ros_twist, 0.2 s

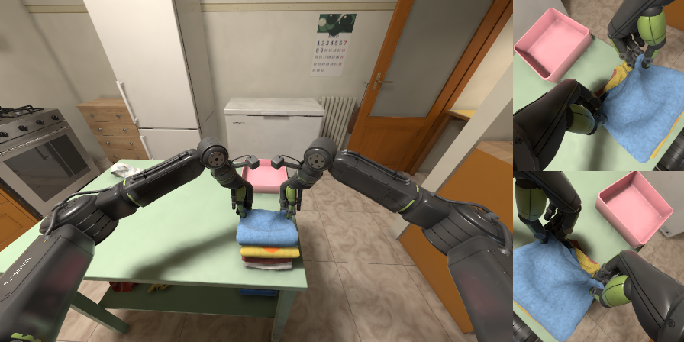R 470 -84 889, -44 7 -90, 87 29 -41, 3, tips 16 36 124, 22 55 126, 4 55 126, -13 53 122, -29 55 110. L 469 49 888, -46 -7 -89, -82 41 39, 0, tips 17 -40 124, 20 -58 126, 3 -53 125, -13 -52 122, -29 -56 110. Base. Camera 111 2 1309, 81 2 -58, 2 -100 0

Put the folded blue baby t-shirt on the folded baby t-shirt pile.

right_twist: {linear: {x: 0.018, y: 0.000, z: 0.002}, angular: {x: 0.00, y: 0.00, z: 0.00}}
right_gripper: {position: 0.039}
right_thumb: {thumb_x: -0.007, thumb_y: -0.109, thumb_z: 0.016}
right_index: {index_x: 0.000, index_y: 0.086, index_z: 0.003}
right_middle: {middle_x: 0.000, middle_y: 0.056, middle_z: -0.002}
right_ring: {ring_x: 0.003, ring_y: 0.036, ring_z: -0.006}
right_little: {little_x: 0.003, little_y: 0.044, little_z: -0.005}
left_twist: {linear: {x: 0.018, y: 0.001, z: -0.001}, angular: {x: 0.00, y: 0.00, z: 0.00}}
left_gripper: {position: 0.041}
left_thumb: {thumb_x: -0.005, thumb_y: 0.106, thumb_z: 0.012}
left_index: {index_x: -0.001, index_y: -0.075, index_z: 0.005}
left_middle: {middle_x: 0.004, middle_y: -0.070, middle_z: 0.003}
left_ring: {ring_x: 0.006, ring_y: -0.023, ring_z: -0.006}
left_little: {little_x: 0.005, little_y: -0.034, little_z: -0.002}
cmd_vel: {linear: {x: 0.000, y: 0.000}, angular: {z: 0.00}}
